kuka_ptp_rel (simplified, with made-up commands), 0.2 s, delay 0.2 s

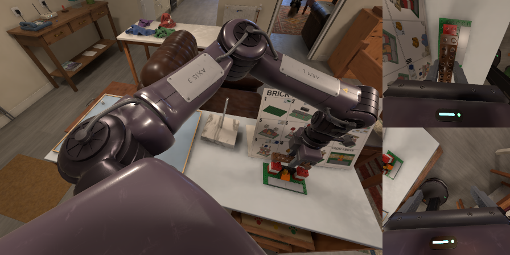R joints -22 141 33 102 -77 42 138, 474 -307 350, 3 -1 -100, -10 -100 1, 110. L joints 102 12 -117 74 -70 18 101, 559 65 114, 0 1 -100, -78 -62 0, 30. Torso joints 769. Base. Head 54 50. Camera 106 56 635, 37 52 -77, 81 -59 -1

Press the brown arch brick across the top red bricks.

L: GRIP(0.4)
SET_base({forward 0.9, left -0.6, turn_left -0.03})
